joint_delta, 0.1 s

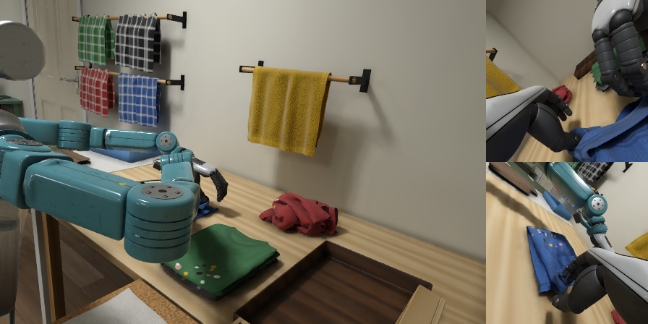R joints 96 83 -82 132 -104 41 -167, 500 -245 53, 14 11 -98, 75 64 17, 37, tips 15 21 125, 21 73 125, 4 73 125. L joints 99 -17 -79 36 102 -37 -35, 646 -239 53, 11 -35 -93, -30 88 -37, 36, tips 15 -22 124, 21 -72 125, 4 -72 125. Torso joints 116. Base. Camera -78 -877 462, 77 57 -28, 61 -79 8

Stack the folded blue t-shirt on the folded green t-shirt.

R509517511494538516476504t500498500i500502500m500502500 L499495512496504506487504t501502500i500498500m500497500 B500500500
